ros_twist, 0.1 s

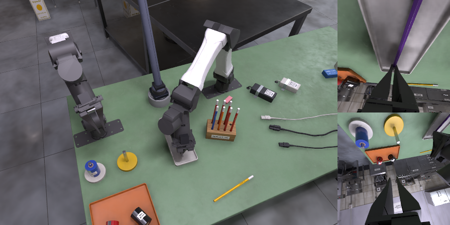R 210 -279 1030, 75 11 -65, -10 99 6, 15. L 293 -36 845, 45 -12 -89, 27 96 1, 7. Camera 669 -258 1620, -57 26 -78, 42 91 -1

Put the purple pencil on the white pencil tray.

right_twist: {linear: {x: 0.000, y: 0.000, z: 0.000}, angular: {x: 0.00, y: 0.00, z: 0.00}}
right_gripper: {position: 0.015}
left_twist: {linear: {x: 0.000, y: 0.000, z: -0.019}, angular: {x: 0.00, y: 0.00, z: 0.00}}
left_gripper: {position: 0.000}
